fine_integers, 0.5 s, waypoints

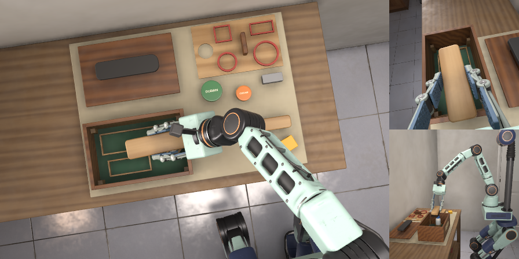R 466 297 175, 6 66 -75, 100 -1 7, 47. Base. Camera 389 236 1406, 7 -3 -100, -22 -98 1
46603,29651,17522,-18163,-18383,-7508,4664,0,0,0

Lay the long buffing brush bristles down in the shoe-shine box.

48881,37069,12255,-18654,-18228,-8160,3758,-7,10,0
